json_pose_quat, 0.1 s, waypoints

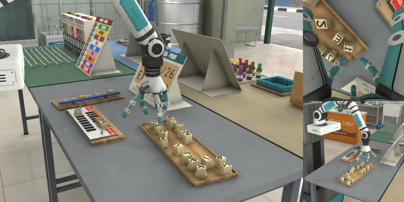R 603 40 65, 0 0 -100, 11 99 0, 158, tips 0 -119 127, 112 -36 129, 16 21 147, -69 95 130, -25 -8 147. Base. Camera 197 -1053 530, 33 88 -34, 94 -34 0
{"arm": {"position": [0.603, 0.040, 0.065], "rotation": [0.002, -0.054, -0.999, 0.000], "gripper": 0.158, "thumb": [0.000, -0.119, 0.127], "index": [0.112, -0.036, 0.129], "middle": [0.016, 0.021, 0.147], "ring": [-0.069, 0.095, 0.130], "little": [-0.025, -0.008, 0.147]}, "base": [0.000, 0.000, 0.000]}

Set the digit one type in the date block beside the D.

{"arm": {"position": [0.602, 0.041, 0.065], "rotation": [-0.001, -0.051, -0.999, -0.002], "thumb": [0.000, -0.119, 0.126], "index": [0.112, -0.036, 0.130], "middle": [0.015, 0.021, 0.147], "ring": [-0.068, 0.094, 0.130], "little": [-0.025, -0.009, 0.146]}}
